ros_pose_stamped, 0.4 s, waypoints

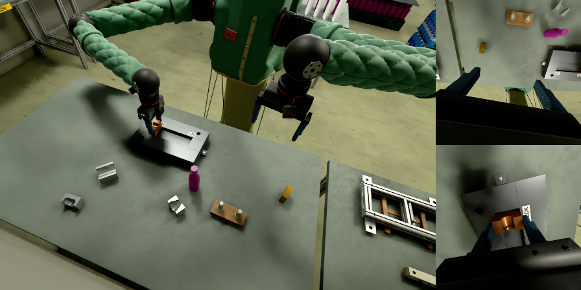R 654 -110 83, 0 0 -100, -99 -15 0, 56. L 641 331 326, 0 0 -100, 0 -100 0, 110. Base. Camera 1098 354 763, -57 -23 -79, -48 87 9
right_pose: {position: {x: 0.6539, y: -0.1103, z: 0.0827}, orientation: {x: 0.758, y: -0.652, z: -0.001, w: 0.000}}
right_gripper: {position: 0.0559}
left_pose: {position: {x: 0.6410, y: 0.3311, z: 0.3257}, orientation: {x: 1.000, y: 0.001, z: -0.001, w: 0.001}}
left_gripper: {position: 0.1100}
base: {forward: 0.0000, left: 0.0000, turn_left: 0.000}

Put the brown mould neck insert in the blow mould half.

right_pose: {position: {x: 0.6542, y: -0.1116, z: 0.0745}, orientation: {x: 0.758, y: -0.652, z: -0.001, w: 0.001}}
right_gripper: {position: 0.0456}
left_pose: {position: {x: 0.6410, y: 0.3311, z: 0.3258}, orientation: {x: 1.000, y: 0.001, z: 0.000, w: 0.000}}
